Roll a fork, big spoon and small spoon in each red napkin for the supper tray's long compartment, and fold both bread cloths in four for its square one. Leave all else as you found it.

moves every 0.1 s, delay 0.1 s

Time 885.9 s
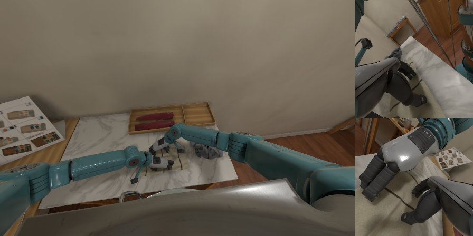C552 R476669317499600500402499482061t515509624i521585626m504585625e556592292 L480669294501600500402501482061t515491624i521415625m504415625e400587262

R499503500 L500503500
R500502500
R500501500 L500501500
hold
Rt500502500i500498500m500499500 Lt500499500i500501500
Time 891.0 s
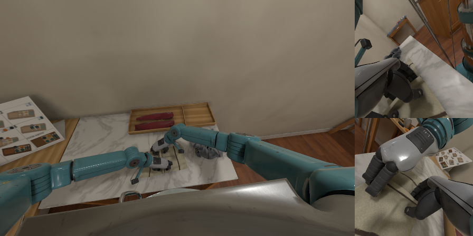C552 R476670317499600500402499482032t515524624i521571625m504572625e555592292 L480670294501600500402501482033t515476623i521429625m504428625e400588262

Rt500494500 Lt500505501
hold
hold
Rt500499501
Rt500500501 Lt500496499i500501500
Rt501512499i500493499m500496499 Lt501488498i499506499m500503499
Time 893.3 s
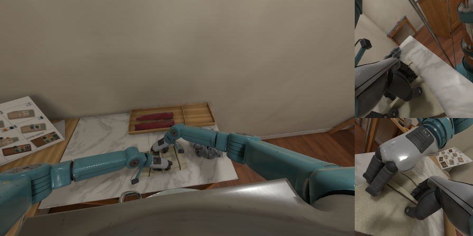C552 R476670317499600500402499482021t516530622i521564624m504568624e555592292 L480670294501600500402501482016t516465621i521437623m504432624e401588262

Rt501508498i500495499m500496499 Lt500495499i500504499m500504500
Rt500499502i500499501m500498501 L500500500t499502502i500501501m500501501
Rt499495503i500501502m500500502 Lt499505503i500499502m500500502
Rt499494503m500500502 Lt499506503
Rt499495502m500499501 Lt499505502m500501501
Rt500496502i501501501 Lt499504502i500498501m500500501
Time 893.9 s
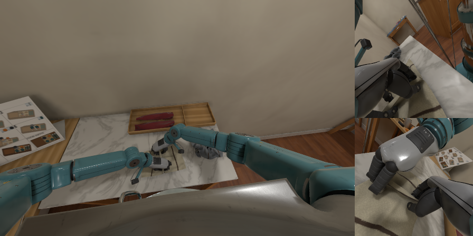C552 R476670317499600500402499482009t516537622i520559624m504562624e555592292 L480670294501600500402501482008t516462622i520441624m504438624e401588262

Rt500495501i501504501m500501500 Lt500506502i501496501m500498501
Rt500493502i501506502m500504501 Lt500508502i501494501m500496501
Rt499492501i500507501 Lt500508501i501494501
Rt499495502i500504501m500501501 Lt500505501i500497501m500499501
Rt499496501 Lt499504501
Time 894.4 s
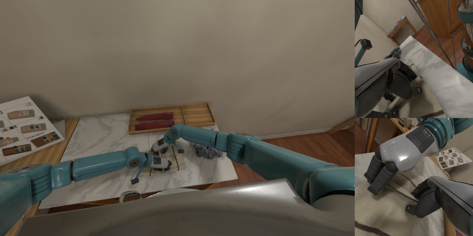C552 R476670317499600500402499482019t515530624i521564625m504565625e555592292 L480670294501600500402501482019t515469624i521436625m504435625e400588262

Rt500498501
hold
Rt500503499i500498499m500499499 Lt500498500i500502500m500502500
Rt501508498i500494499m500497499 Lt501491498i500506499m500503499
Rt501513497i500492498m500496499 Lt501486496i500509497m500505498
Rt501515495i499490497m500495498
Rt502520492i499487495m500493497 Lt501488496i499508497m500505498
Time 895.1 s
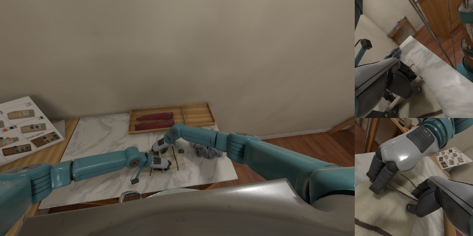C552 R476670317499600500402499482006t516539622i521558624m504561624e555592292 L480670294501600500402501482005t516461622i521443624m504440624e401588262

R500500500500500501500 L500500500500500499500t501491497
Rt501511496i500492497m500496499
R500500500t501509497i500493498 Lm500502500
Rt502514494i500489496m501496499 Lt502488495i500510497m500504499
Lt502487495
Rt501512496i499490497 Lt501488495
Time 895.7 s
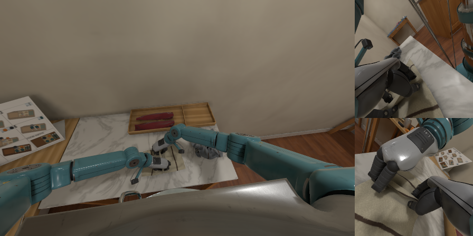C552 R476670317498600500402498482000t516543621i521557624m504557623e555592292 L480670294502600500402502482000t516458622i521444624m504444623e400588262

Rt500510496i499492497m500497499 Lt501489496i500508497
Rt500508498i499492498m500497500 Lt501492497i500507498m500502500
Rt500506498i500494498m500498500 Lt500495498i500505498m500501500
Rt500504499i500495499m500499500 Lt500497499i500504499m500501500
R500501500t500502500i500497499m500499500 Lt500499500i500502499m501500500
Rt499500500i499498499m500500501 Lt500500501i500501500
Rt499499501i500499500 Lt500501501m500499501
Li500500501
Rt500498500 Lt500501501
Rt500498500 Lt500502500
Lt500502500
Li500499500
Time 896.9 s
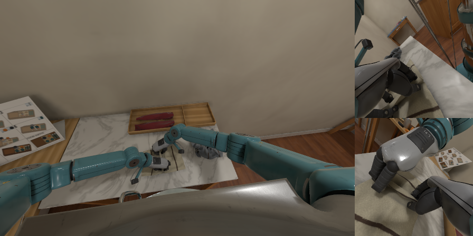C552 R476670317498600500402498482002t516540623i521556625m504556625e555592292 L480670294502600500402502482002t516461623i521444625m504443625e400588262

Rt500499501i500501500 Lt500501501
hold
Rt500508498i499495498m500498499 Lt501491497i499505498m500503499
Rt502519492i499487495m500494497 Lt502480492i499513495m500507497
Rt504529485i498480491m500490495 Lt504471485i499519491m501511495
Rt504529485 Lt504471485i499519491
R500500500
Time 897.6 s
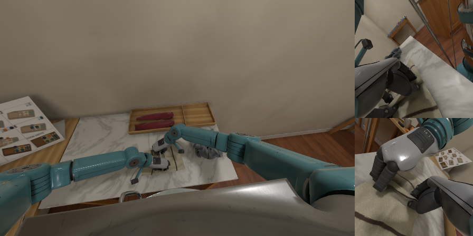C552 R476670317498600500402498482000t516543622i525555624m504553623e555592292 L480670294502600500402502482000t514459623i518445624m504447623e400588262

Rm501493497 Li502520491
hold
Rt502527486m501493497
Rt502527485m500492496 Lt503471485m500508496
hold
Lm500509496
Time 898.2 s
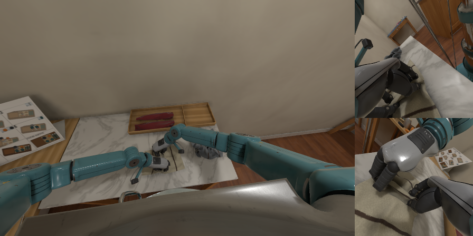C552 R476670317498600500402498482000t518544622i528554624m504552623e555592292 L480670294502600500402502482000t516458623i524446624m505447624e400588262

Ri492481491
Rt502527485
hold
Ri496478490
hold
R500500501 L500500499
